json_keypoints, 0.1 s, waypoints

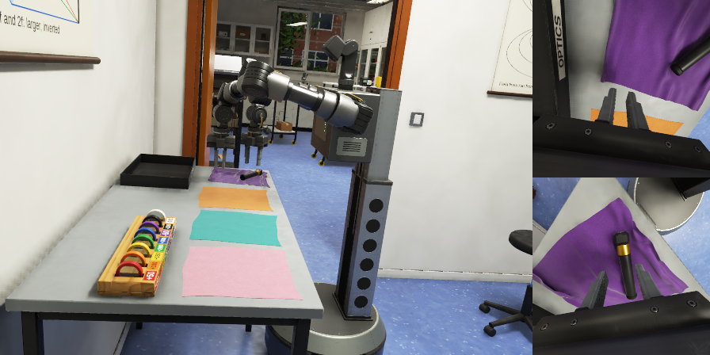R 405 -58 67, 0 0 -100, -85 53 0, 46. L 547 67 72, -1 0 -100, -100 5 1, 18. Base. Camera 546 1766 464, -11 -96 -25, -99 9 9
{"right": {"points": [405.3, -57.7, 186.6, 432.8, -75.2, 66.5, 376.9, -40.0, 66.7]}, "left": {"points": [547.9, 66.8, 192.3, 528.0, 67.6, 72.5, 566.2, 65.9, 72.2]}, "base": [0.0, 0.0, 0.000]}

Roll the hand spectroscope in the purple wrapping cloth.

{"right": {"points": [405.6, -46.1, 165.5, 433.9, -62.6, 45.4, 377.0, -29.2, 45.5]}, "left": {"points": [562.6, 73.8, 194.1, 540.2, 74.9, 74.1, 585.3, 72.8, 74.2]}, "base": [-0.3, 0.0, 0.000]}
